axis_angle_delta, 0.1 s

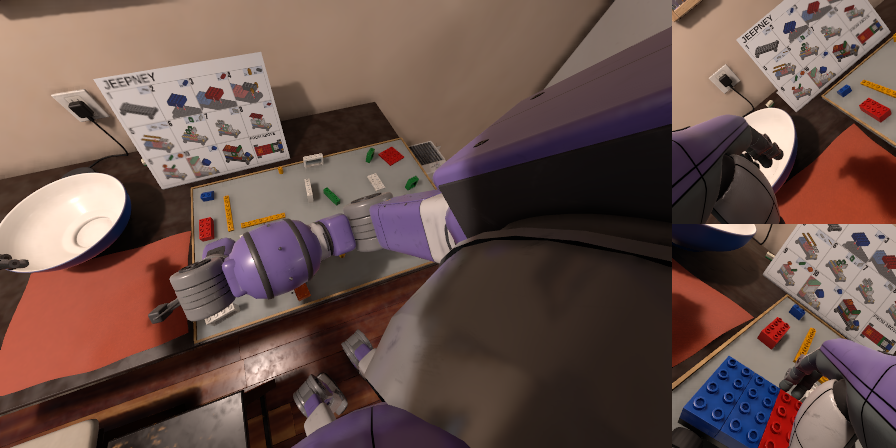R 411 40 57, 1 3 -100, 96 -29 0, 77, tips 15 1 124, 23 93 125, 6 93 125, -10 41 65. L 515 309 222, 0 0 -100, -87 50 0, 96, tips 15 12 123, 21 -106 124, 4 -106 125, -13 -107 122. Base. Head -41 61. Camera 122 -43 579, 37 -32 -87, -66 -75 0

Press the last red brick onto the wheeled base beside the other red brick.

right position: 0.1 0.0 1.9; gripper: 8.0; thumb: 0.0 -0.2 0.0; index: 0.0 0.1 0.0; middle: 0.0 0.2 0.0; ring: 0.0 0.0 0.0
left position: 0.0 0.0 0.0
base: 0.0 0.0 0.0
